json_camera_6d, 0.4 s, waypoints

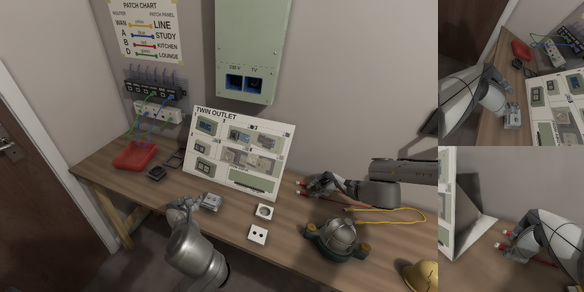R 358 172 763, -61 53 59, 21 -61 76, 11, tips 15 31 134, 16 70 136, 7 47 80, -11 43 71. L -82 167 627, 40 -21 89, 90 -11 -43, 12, tips 15 -30 135, 16 -70 136, 7 -47 80, -11 -44 71. Base. Head 19 37. Camera 1429, 0 -80 -60
{"right": {"position": [0.358, 0.172, 0.763], "rotation": [-0.761, -0.592, -0.266, 0.208, -0.610, 0.764], "gripper": 0.011, "thumb": [0.015, 0.031, 0.134], "index": [0.016, 0.070, 0.136], "middle": [0.007, 0.047, 0.080], "ring": [-0.011, 0.043, 0.071]}, "left": {"position": [-0.082, 0.167, 0.627], "rotation": [-0.186, -0.972, -0.145, 0.896, -0.107, -0.431], "gripper": 0.012, "thumb": [0.015, -0.030, 0.135], "index": [0.016, -0.070, 0.136], "middle": [0.007, -0.047, 0.080], "ring": [-0.011, -0.044, 0.071]}, "base": [0.000, 0.000, 0.000], "head": [0.331, 0.642]}

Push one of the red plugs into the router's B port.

{"right": {"position": [0.344, 0.186, 0.776], "rotation": [-0.740, -0.612, -0.278, 0.220, -0.611, 0.760], "gripper": 0.011, "thumb": [0.015, 0.031, 0.134], "index": [0.016, 0.070, 0.136], "middle": [0.007, 0.047, 0.079], "ring": [-0.011, 0.043, 0.071]}, "left": {"position": [-0.081, 0.167, 0.627], "rotation": [-0.185, -0.972, -0.145, 0.896, -0.106, -0.430], "gripper": 0.012, "thumb": [0.015, -0.030, 0.134], "index": [0.016, -0.071, 0.136], "middle": [0.007, -0.047, 0.080], "ring": [-0.011, -0.044, 0.071]}, "base": [0.000, 0.000, 0.000], "head": [0.330, 0.642]}
